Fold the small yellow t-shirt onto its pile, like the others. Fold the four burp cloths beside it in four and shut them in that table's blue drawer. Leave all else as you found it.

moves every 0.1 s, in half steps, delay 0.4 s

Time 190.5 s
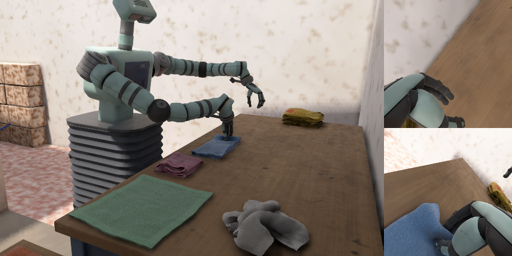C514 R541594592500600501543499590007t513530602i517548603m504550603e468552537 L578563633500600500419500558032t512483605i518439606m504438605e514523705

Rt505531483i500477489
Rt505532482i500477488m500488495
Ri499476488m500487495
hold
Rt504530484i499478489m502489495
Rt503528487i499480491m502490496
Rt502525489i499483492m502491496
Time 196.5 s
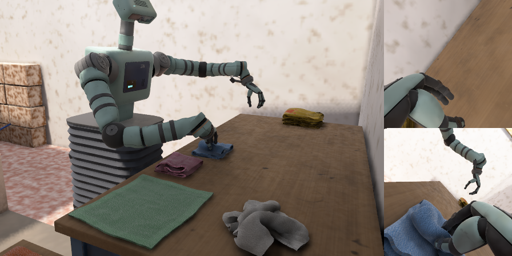C514 R520588546518591538539458582007t513527605i518547606m504547606e433567506 L578562633500600500419500558032t512483605i518439606m504438605e514523705

hold
R498498500
hold
hold
R502496508
R506494515
hold
R499496504
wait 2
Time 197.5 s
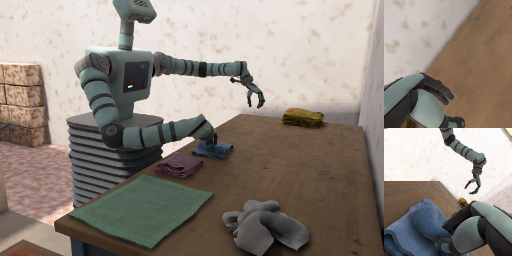C514 R520589547518591538539458582007t513527605i518547606m504546606e433568507 L578562633500600500419500558032t512483605i518439606m504438605e514523705

Rm500498499
Rt500501499i500502500m500502500
Rt500495500i500509500m500510500
Rt500491499i500514499m500514499
Rt500490499i500513499m500513499
Rt500493499
Rt500497500
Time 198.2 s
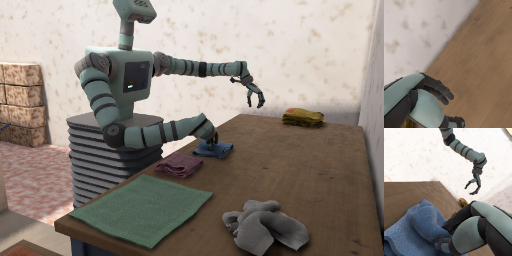C514 R521589548518591538539458582007t513527605i518547606m504546606e434568507 L578562633500600500419500558032t512483605i518439606m504438605e514523705

Ri500501500
hold
hold
hold
R497496497496500501500
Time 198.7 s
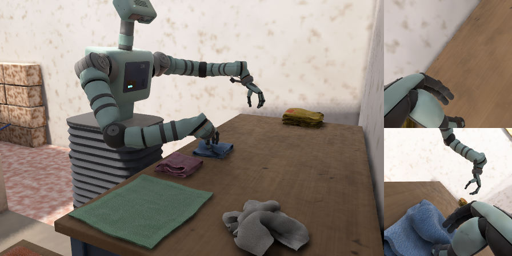C514 R521589548518591538539458582032t513517604i518562605m504562605e434568507 L578562633500600500419500558032t512483605i518439606m504438605e514523705

R494494493491500504500
R491494488485500506500
R489496480483500506500
R487496474484500508500
R485496473482500509500
R485496473482500509500
R485496473484500508500
